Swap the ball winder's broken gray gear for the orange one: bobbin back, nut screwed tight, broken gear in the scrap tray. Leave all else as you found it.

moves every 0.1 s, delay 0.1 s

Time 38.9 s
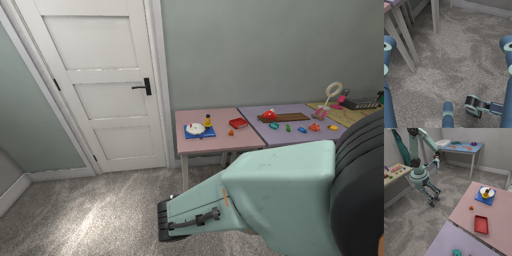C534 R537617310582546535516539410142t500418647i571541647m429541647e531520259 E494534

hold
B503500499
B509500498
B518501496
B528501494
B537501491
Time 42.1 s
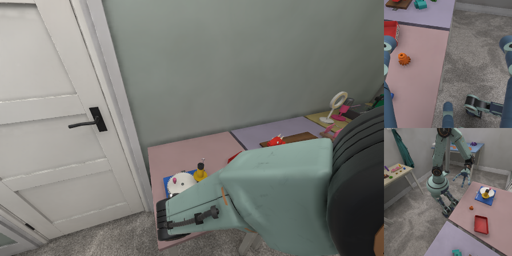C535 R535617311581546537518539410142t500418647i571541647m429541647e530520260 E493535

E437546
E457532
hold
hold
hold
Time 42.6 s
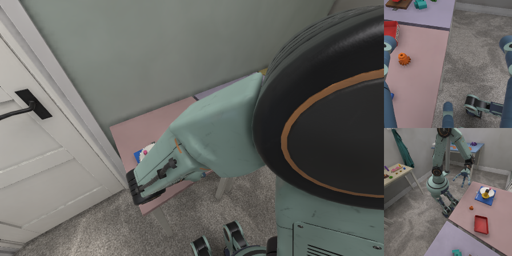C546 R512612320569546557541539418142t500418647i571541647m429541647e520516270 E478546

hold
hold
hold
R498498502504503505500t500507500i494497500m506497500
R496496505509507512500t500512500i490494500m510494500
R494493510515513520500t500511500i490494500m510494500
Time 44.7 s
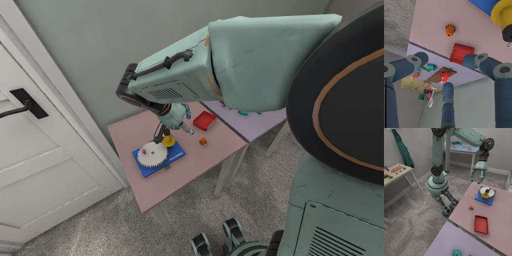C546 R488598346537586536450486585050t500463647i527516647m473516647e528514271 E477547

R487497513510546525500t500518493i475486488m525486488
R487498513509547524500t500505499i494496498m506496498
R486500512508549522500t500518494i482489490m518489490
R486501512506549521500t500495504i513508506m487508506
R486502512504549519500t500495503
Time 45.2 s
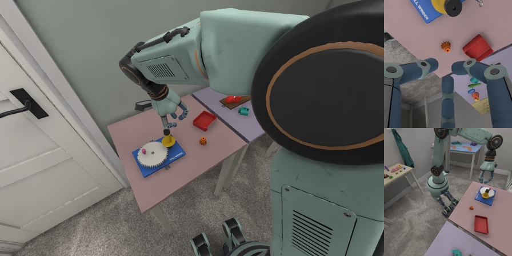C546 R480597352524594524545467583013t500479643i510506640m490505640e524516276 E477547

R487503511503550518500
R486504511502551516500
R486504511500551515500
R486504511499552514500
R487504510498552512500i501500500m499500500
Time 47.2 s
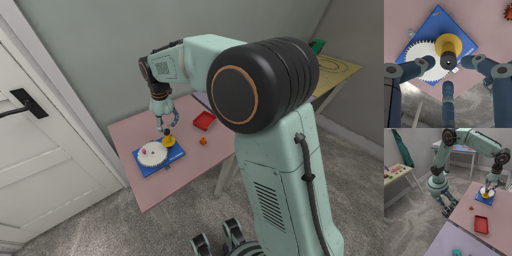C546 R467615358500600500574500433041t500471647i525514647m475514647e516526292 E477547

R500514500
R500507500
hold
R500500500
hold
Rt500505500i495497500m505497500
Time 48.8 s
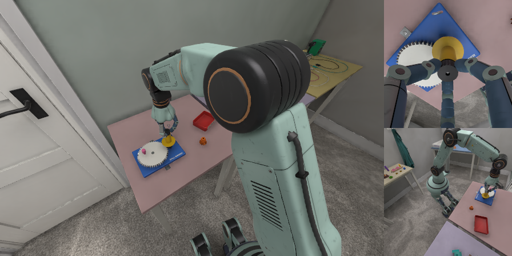C546 R467621358500600500580500439022t500481646i515510646m482509646e515528293 E477547

R499499500500490500500t500521489i475484482m529486482
R500499499500489500500t500523487i473481479m532485478
R500499499500488500500t500526484i471478475m535484474
R500499499500486500500t500527483i470477474m537484473
R499499499500483500500i471476474m538485473
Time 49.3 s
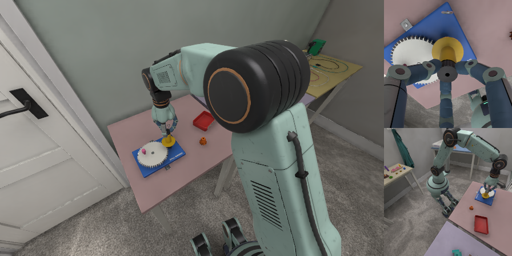C546 R468622358500600500590500457021t500482646i513512646m481507646e515528293 E477547

R499499499500481500500m539486473
R500499499500478500500
R500499499500473500500i472475474m539487473
R500499499500466500500
R500499499500460500500
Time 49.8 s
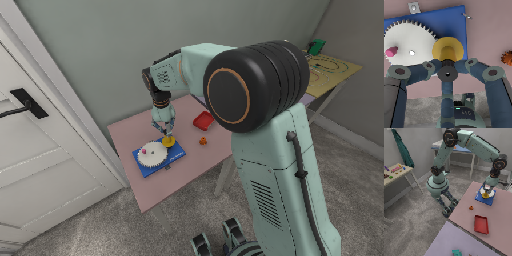C546 R467622358500600500600500498021t500482646i515509646m483510646e515528293 E477547

R500499500501453500500t499524486i470481477m532484477
R500499501501449500500t500527483i466481473m532480474
R500499502500447500500t500527484i465482473m531479475
R500499502500447500500i464482473
R500499501500446500500
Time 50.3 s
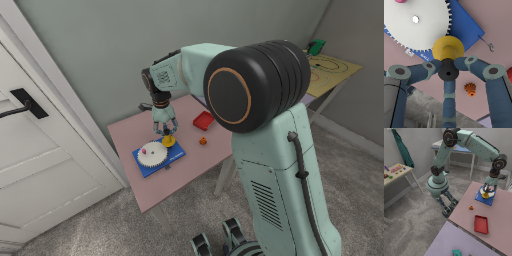C546 R467622358500600500562500579021t500482646i518508646m486511646e515528293 E477547

R500499501500445500500
R500499501500446500500
R499499501501446500500
R499499501501447500500
R499499501500446500500
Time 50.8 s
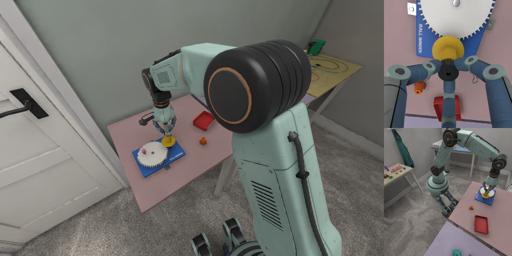C546 R467621358500600500465500594021t500482646i517508646m485511646e516527293 E477547

R499499501500445499500i464482473m531479475
R499499501500446499500
R499499500500446500500
R500499500500446500500
R500499500501447500500
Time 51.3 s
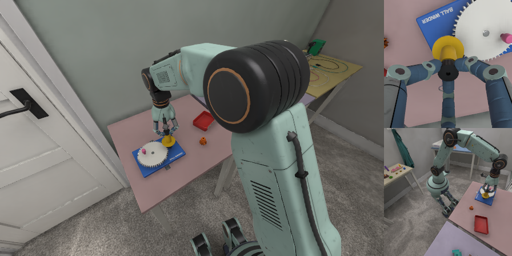C546 R467621358500600500402500518021t500482646i517509646m484510646e515528293 E477547

R499499500501447500500
R499499500500446500500
R500499500500445500500
R500499500500446500500
R500499500501446499500
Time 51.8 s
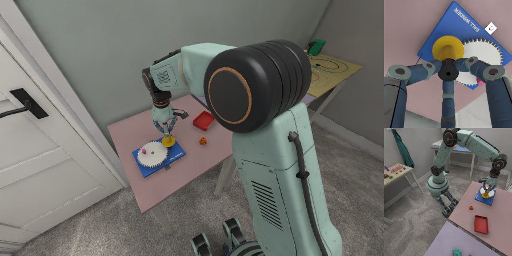C546 R467621358500600500433500426021t500482646i516509646m484510646e516527293 E477547

R500499500501446499500
R500499500500446500500
R500499500500445500500
R500499500500450500500
R500499500500469500500
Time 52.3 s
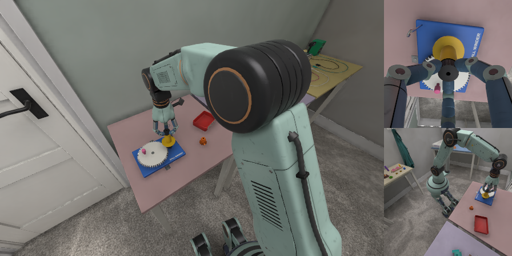C546 R467621358500600500527500404021t500482646i516509646m484510646e516527293 E477547

hold
R500499500501498500500
hold
R500499500500500500500
hold
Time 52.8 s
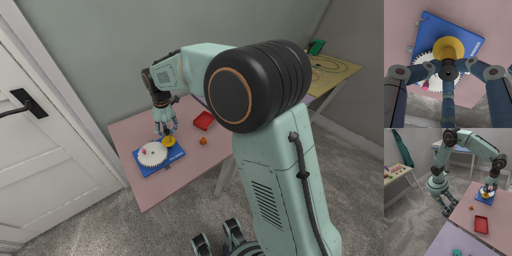C546 R467621358500600500545500411021t500482646i516509646m484510646e516527293 E477547

Rt500521488i472485481m526484482
R500499500500501500500t500507497i489495495m510494495
R500499500500502500500t500499500i501500500m499500500
R500499500500503500500t500497500i503501500m498501500
R500499500500505500500t500495500i504502500m496502500
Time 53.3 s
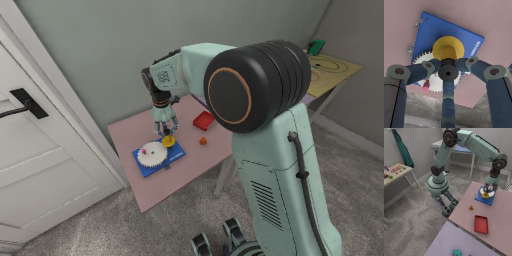C546 R467621358500600500543500410024t500480646i518510647m483511647e516527293 E477547

R500500500500512500500t500493500i505504500m494503500
R500500500500520500500
R500500500500534500500t500497500i503502500m497501500
R500500500500547500500
R500500500500552501500
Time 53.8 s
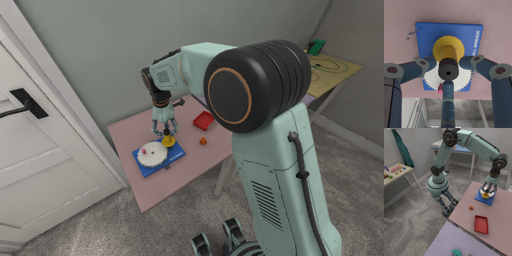C546 R467621358500600500501500400037t500473646i523513647m477514647e516527293 E477547

R500500500500553501500
R500500500500555500500
R500500500499554500500
R500500500499554500500
R500500500500553500500
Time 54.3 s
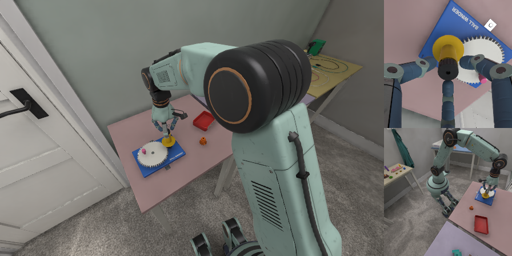C546 R467621358500600500416500446037t500473646i524513647m477513647e516527293 E477547

R500500500500554500500
R500500500500554501500
R500500500500554501500
R500500500500554500500
R500500500500554500500
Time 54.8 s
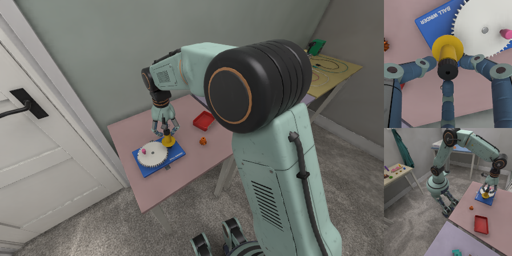C546 R467621358500600500410500543037t500473646i524513647m477513647e516527293 E477547

R500500500500554500500
R500500500500554501500
R500500500500554501500
R500500500500554501500
R500500500500554500500
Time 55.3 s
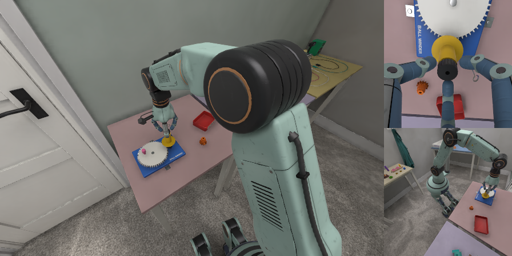C546 R467621358500600500490500599037t500473646i524513647m477513647e516527293 E477547

R500500500499555500500
R500500500500554501500
R501500500500553501500
R500500500500553500500
R500500500500553500500
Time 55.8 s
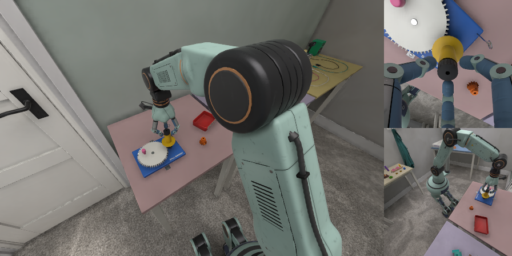C546 R467621358500600500580500561037t500473646i524513647m477513647e516527293 E477547

R500500500500554500500
R500500500500553500500
R500500500500554501500
R500500500500555501500
R500500500500550500500
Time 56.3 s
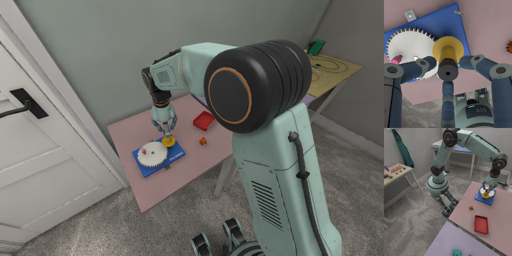C546 R467621358500600500593500464037t500473646i524513647m477513647e516527293 E477547

R500500500500531500500
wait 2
R500500500500500500500
hold
Rt500504500i496498500m504497500
hold
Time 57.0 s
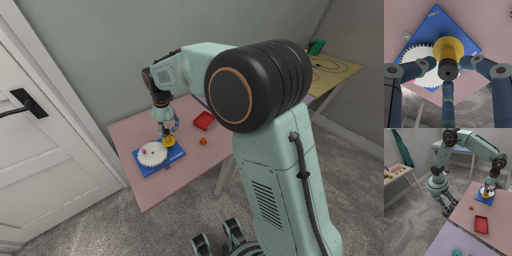C546 R467621358500600500573500432036t500474646i523513647m477513647e516527293 E477547

R500500500500499500500t500504500i496498500m504498500
R500500500500498500500t500504500i496498500m505498500
R500500500500497500500t500504500i496498500m505498500
R500500500500497500500t500504500i496498500m502499500
R500500500500493500500t500499500i498499500m500500499
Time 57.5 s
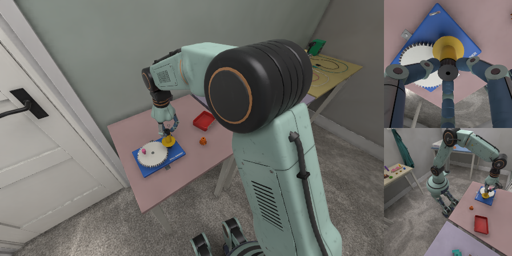C546 R467621358500600500575500434026t500479646i518511647m482511647e516527293 E477547

R500500500500476499500t500505498i492495496m509495496
R500500500500458499500t500511495i486491492m517491491
R500500500500450500500t500513494i484490491m518490491
R500500500500449500500
R500500500500449500500t500513494i483489490m519490490
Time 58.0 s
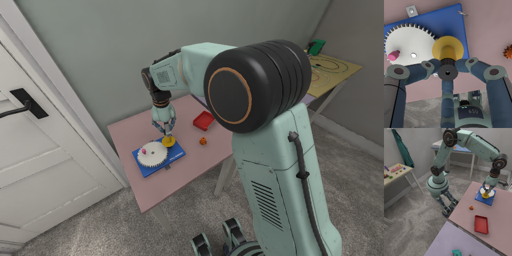C546 R467621358500600500600500492022t500481646i516510646m483509646e516527293 E477547

R500500500500448500500t500515493i482488489m521489488
R500499500500448500500i481487488m522489488
R500499500500449500500
R500500500500448500500t500516492
R500499500501448500500
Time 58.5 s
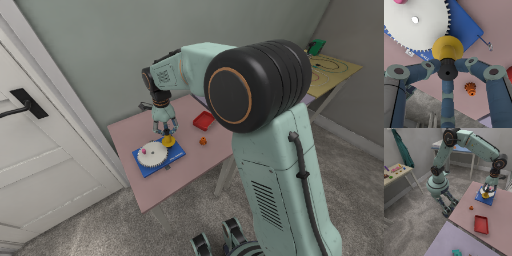C546 R467621358500600500563500578022t500481646i516509646m484509646e516527293 E477547

R500499500501448499500
R500499500500448499500
R500499500500449500500
R500499500500449500500
R500499500500449500500
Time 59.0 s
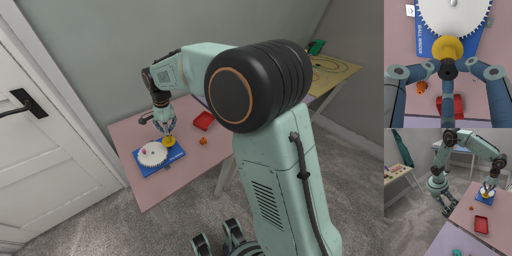C546 R467621358500600500470500595022t500481646i517509646m484509646e516527293 E477547

R500499500500449500500
R500499500500449499500
R500499500500448499500
R500499500500448500500
R500499500500449500500
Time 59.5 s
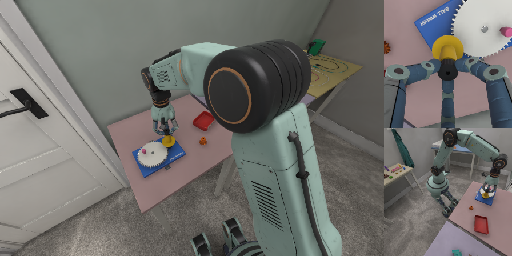C546 R467621358500600500404500529022t500481646i517509646m484509646e516527293 E477547

R500499500500448500500
R500499500500448500500
R500499500501449500500
R500499500501449500500
R500499500500449499500
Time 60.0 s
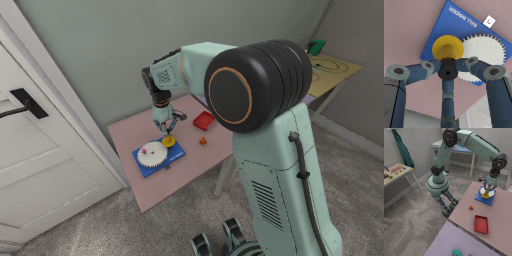C546 R467621358500600500430500429022t500481646i517509646m484509646e516527293 E477547

R500499501500449499500
R500499501500449500500
R500499500500448500500
R500499500501449500500
R500499501501452500500
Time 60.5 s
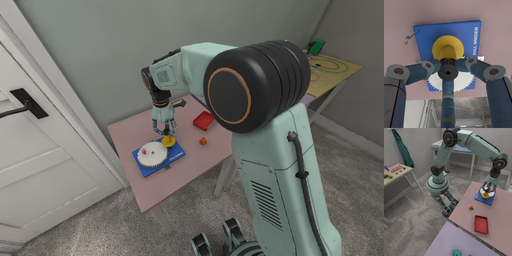C546 R467621358500600500510500400022t500481646i517509646m484509646e515528293 E477547

R500499501500470500500m520488488
hold
hold
R500499500500500500500
hold
hold
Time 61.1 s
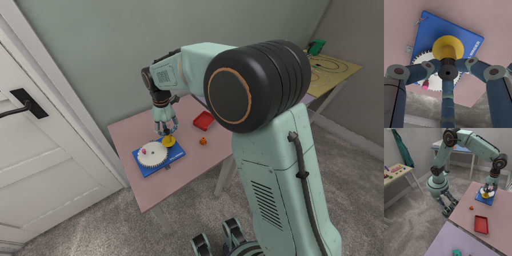C546 R467621358500600500545500411022t500481646i516510646m484509646e516527293 E477547

R500499501501501500500t500510496i487491493m513492493
R500499501501502500500t500503499i496497498m505497498
R500499500500504500500t500499500i501500500m499500500
R500500501500506500500t500497500i503502500m498501500
R500500501500512500500t500495500i504502500m496502500
R500500500500520500500t500493500i505503500m494503500
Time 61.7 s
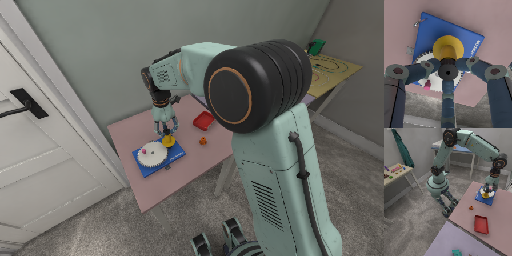C546 R467621358500600500540500408026t500479646i518511647m482511647e516527293 E477547

R500500500500534500500t500496500m494503499
R500500500500547501500m497502500
R500500500500552501500
R500500500500554500500
R500500500499554500500
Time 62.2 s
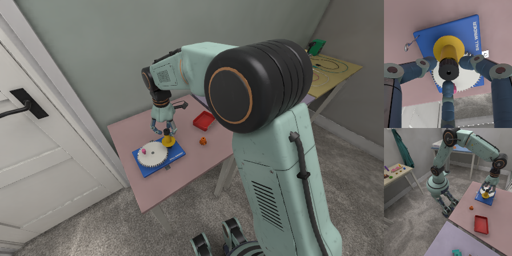C546 R467621358500600500472500404038t500474646i523513647m476514647e516527293 E477547

R500500500499553500500
R500500500500553500500
R500500499500554500500
R500500499500554501500t500500501
R500500500500554501500
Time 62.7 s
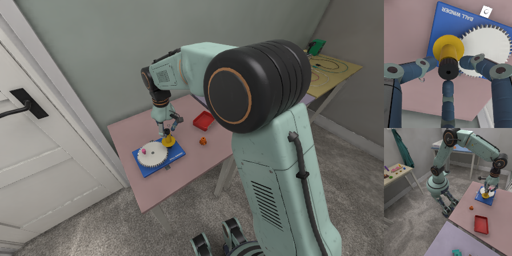C546 R467621358500600500404500474038t500474646i523513647m476514647e516527293 E477547

R500500501500554500500
R500500501500554500500
R500500500500554500500
R500500499500554501500
R500500500500554501500
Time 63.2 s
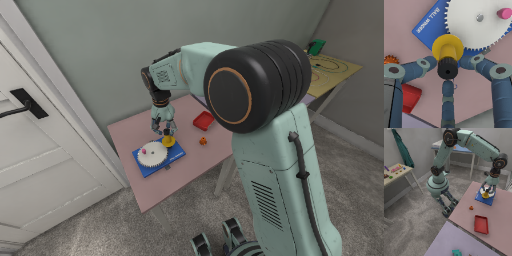C546 R467621358501600500428500569038t500474647i523513647m476514647e516527293 E477547

R500500500499554501500
R500500500499553500500
R500500500500553500500
R500500500500554500500
R500500500500554500500
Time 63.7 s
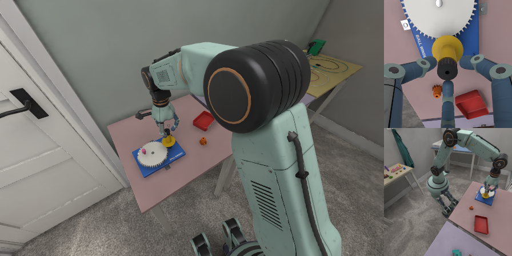C546 R467621358500600500521500598038t500474647i523513647m476514647e516527293 E477547

R500500500500554500500
R500500500500553501500
R500500500500554501500
R500500500500554500500
R500500500500555500500
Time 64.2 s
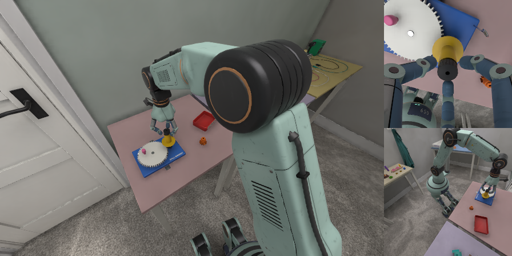C546 R467621358500600500594501534038t500474647i523513647m476514647e516527293 E477547

R500500500500554500500
R500500500500554500500
R500500500500550500500
R500500500500531500500
R500500500500511500500
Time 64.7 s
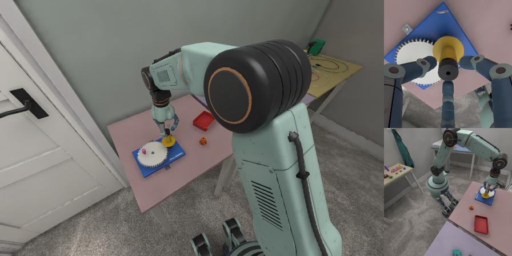C546 R467621358500600500579500439038t500474647i523513647m476514647e516527293 E477547

R500500500500502500500
hold
Rt500506500i496498500m505497500
R500500500500499500500
Rt500506500i496497500
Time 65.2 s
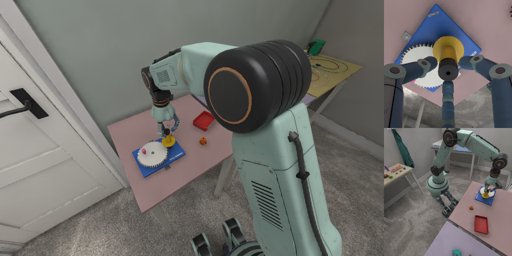C546 R467621358500600500572500431034t500476647i522513647m478513647e516527293 E477547

R500500500500498500500t500506500i495497500m505497500
R500500500500497500500t500506500m505497500
R500500500500497500500t500501499i495498500m501499500
R501500500500493500500t500505497i495497497m506497497
R501500500500476500500t500512494i487492493m514492492
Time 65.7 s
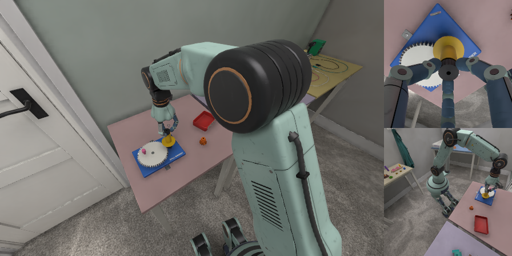C546 R467620358500600500576500435025t500480648i518510647m481511648e516527293 E477547

R500500500500458500500t500518492i482489489m521489488
R500500499500450500500t500515493i486491492m517492491
R500499499500448500500i486490492m518491491
R501499500500448500500t500516492i484489490m519490489
R501499500501449500500t500518492i481488489m521489488
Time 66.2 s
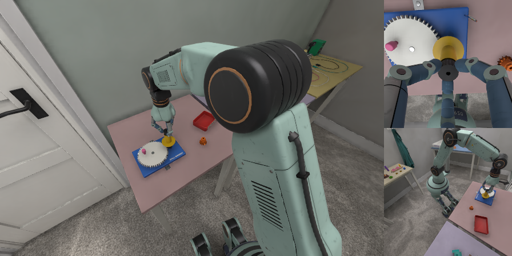C546 R467621358500600500599500511022t500482647i516510646m482510646e516527293 E477547

R501499500501449499500t500519491i481487488m522488487
R501499500500449499500
R501499500500448500500m522489487
R501499501500447500500
R501499501500448500500
